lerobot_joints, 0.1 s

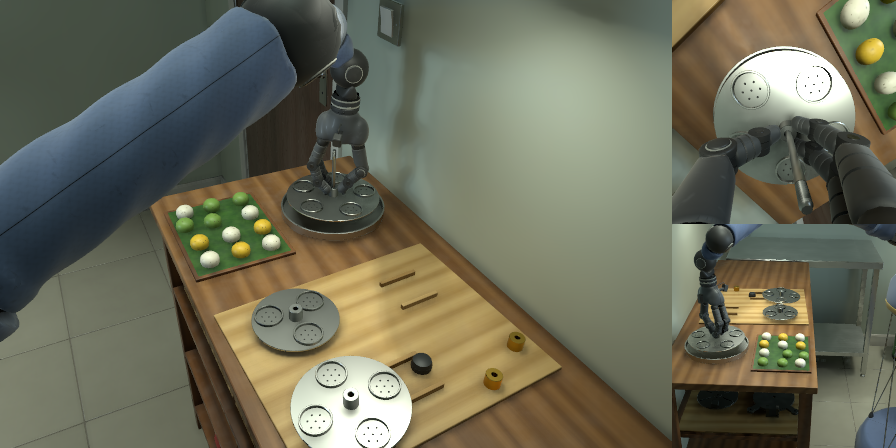R joints 113 6 -129 62 -67 40 26, 960 -27 77, -6 4 -100, -50 86 6, 10, tips 0 -15 176, 15 18 178, -15 16 177. Torso joints 578. Base. Camera 160 -738 710, 62 54 -57, 68 -74 3
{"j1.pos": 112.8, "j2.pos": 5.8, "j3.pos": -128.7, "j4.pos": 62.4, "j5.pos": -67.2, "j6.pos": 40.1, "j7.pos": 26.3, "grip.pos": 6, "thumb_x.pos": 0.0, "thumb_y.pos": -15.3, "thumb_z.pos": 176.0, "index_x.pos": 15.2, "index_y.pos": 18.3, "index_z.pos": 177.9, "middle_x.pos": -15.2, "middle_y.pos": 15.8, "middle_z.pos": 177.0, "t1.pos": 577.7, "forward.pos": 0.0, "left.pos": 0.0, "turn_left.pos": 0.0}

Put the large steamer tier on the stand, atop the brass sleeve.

{"j1.pos": 111.9, "j2.pos": 6.1, "j3.pos": -128.4, "j4.pos": 62.7, "j5.pos": -66.6, "j6.pos": 39.0, "j7.pos": 26.8, "grip.pos": 0, "thumb_x.pos": 0.0, "thumb_y.pos": 3.0, "thumb_z.pos": 167.5, "index_x.pos": 15.2, "index_y.pos": -1.5, "index_z.pos": 169.1, "middle_x.pos": -15.2, "middle_y.pos": 3.1, "middle_z.pos": 171.9, "t1.pos": 577.8, "forward.pos": 0.0, "left.pos": 0.0, "turn_left.pos": 0.0}
